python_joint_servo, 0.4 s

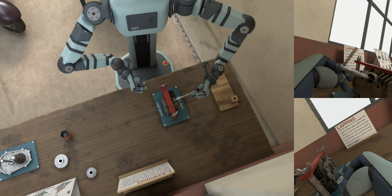R joints 50 45 57 131 -67 25 -70, 378 -14 100, 28 94 -17, 96 -29 -1, 0, tips 17 37 67, 15 40 104, 5 37 62, -8 34 55. L joints 87 64 25 104 -64 -13 -45, 452 207 105, 19 -93 -30, -91 -6 -40, 0, tips 13 -53 97, 18 -35 103, 4 -24 94, -9 -37 46. Torso joints 770. Base. Camera 834 -45 1335, -31 2 -95, 13 99 -2
right.servo_j([0.873, 0.778, 0.994, 2.286, -1.177, 0.439, -1.216])
right.gripper.move(0.000)
right.move_thumb(0.017, 0.037, 0.067)
right.move_index(0.015, 0.040, 0.104)
right.move_middle(0.005, 0.037, 0.062)
right.move_ring(-0.008, 0.034, 0.055)
left.servo_j([1.514, 1.113, 0.432, 1.812, -1.124, -0.234, -0.781])
left.gripper.move(0.000)
left.move_thumb(0.013, -0.053, 0.097)
left.move_index(0.018, -0.035, 0.103)
left.move_middle(0.004, -0.024, 0.094)
left.move_ring(-0.009, -0.037, 0.046)
torso.move(0.770)
base.move(0.000, 0.000, 0.000)

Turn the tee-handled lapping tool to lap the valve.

right.servo_j([0.870, 0.774, 0.994, 2.287, -1.181, 0.441, -1.223])
right.move_thumb(0.018, 0.037, 0.068)
left.servo_j([1.960, 1.321, 0.256, 2.106, -0.565, -0.022, -0.450])
left.move_thumb(0.018, -0.071, 0.082)
left.move_index(0.014, -0.021, 0.094)
left.move_middle(0.003, -0.023, 0.094)
left.move_ring(-0.009, -0.036, 0.047)
